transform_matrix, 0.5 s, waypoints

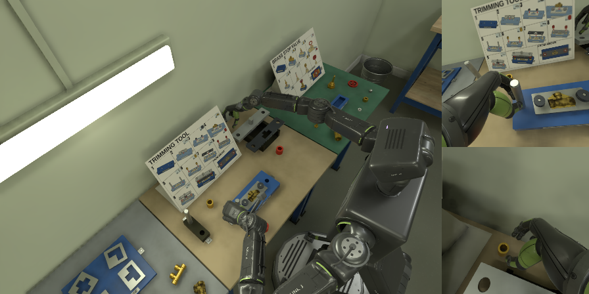R 747 -199 70, 4 37 -93, 99 -13 -1, 46, tips 15 16 124, 24 77 125, 6 77 125, -10 40 66, -21 39 60. L 442 193 85, 11 -40 -91, -99 -13 -6, 11, tips 16 -33 124, 24 -61 125, 7 -57 125, -10 -43 56, -22 -42 51. Base. Camera 167 585 1143, 39 -47 -79, -81 -58 -6
right matrix: 0.122 0.992 0.038 0.747 0.918 -0.127 0.374 -0.199 0.376 -0.010 -0.926 0.070; gripper: 0.046; thumb: 0.015 0.016 0.124; index: 0.024 0.077 0.125; middle: 0.006 0.077 0.125; ring: -0.010 0.040 0.066; little: -0.021 0.039 0.060
left matrix: 0.092 -0.989 0.112 0.442 -0.908 -0.130 -0.399 0.193 0.409 -0.065 -0.910 0.085; gripper: 0.011; thumb: 0.016 -0.033 0.124; index: 0.024 -0.061 0.125; middle: 0.007 -0.057 0.125; ring: -0.010 -0.043 0.056; little: -0.022 -0.042 0.051
base: 0.000 0.000 0.000

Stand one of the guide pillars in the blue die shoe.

right matrix: 0.122 0.992 0.038 0.746 0.918 -0.127 0.375 -0.199 0.376 -0.010 -0.926 0.070; index: 0.024 0.076 0.125; middle: 0.006 0.078 0.125; little: -0.021 0.039 0.059
left matrix: 0.092 -0.990 0.111 0.443 -0.907 -0.129 -0.400 0.193 0.410 -0.064 -0.910 0.077; gripper: 0.000; thumb: 0.016 -0.039 0.122; index: 0.024 -0.057 0.125; middle: 0.006 -0.054 0.124; ring: -0.010 -0.043 0.055
